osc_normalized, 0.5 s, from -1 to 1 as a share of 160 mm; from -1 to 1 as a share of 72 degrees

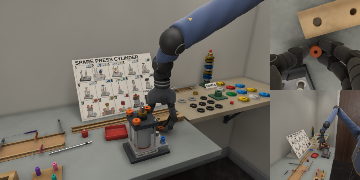R 595 -26 824, 0 0 -100, -37 -93 0, 15, tips 0 -21 176, 15 17 178, -15 16 178. Base. Camera 56 308 1234, 86 -36 -36, -39 -92 -2

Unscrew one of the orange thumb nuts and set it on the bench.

[0.000, 0.000, 0.000, 0.000, 0.000, 0.000, 0.69, 0.000, -0.026, 0.003, 0.000, 0.039, 0.002, 0.000, 0.041, 0.002, 0.000, 0.000, 0.000]
